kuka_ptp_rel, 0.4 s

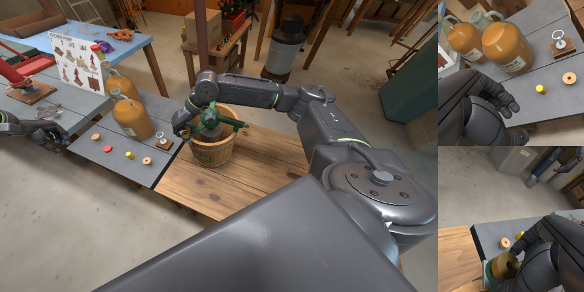R joints 68 44 -72 109 86 -62 -16, 472 -66 268, -1 0 -100, 25 97 0, 16, tips 12 18 104, 12 57 105, 6 37 55, -8 34 49, -18 33 45. L joints 109 58 -114 90 99 -59 5, 561 299 313, -22 8 -97, -88 42 23, 23, tips 13 -21 105, 18 -56 106, 4 -57 106, -11 -57 103, -23 -59 92. Torso joints 754. Base. Camera 118 -30 691, 50 -25 -83, -44 -90 0

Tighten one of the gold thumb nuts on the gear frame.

R: PTP_REL {A1 -0.14, A2 -0.01, A3 -0.06, A4 -0.01, A5 -0.11, A6 0.11, A7 -0.03}
R: GRIP(17.5)
R: SET_thumb({thumb_x -1.6, thumb_y -16.6, thumb_z 2.6})
R: SET_index({index_x -1.6, index_y 16.0, index_z 3.5})
R: SET_middle({middle_x 0.0, middle_y 1.0, middle_z 0.5})
R: SET_ring({ring_x 0.2, ring_y 0.7, ring_z 0.7})
R: SET_little({little_x -0.7, little_y 1.0, little_z 0.4})
L: PTP_REL {A1 -0.02, A2 -0.03, A3 0.00, A4 -0.06, A5 0.02, A6 0.00, A7 -0.03}
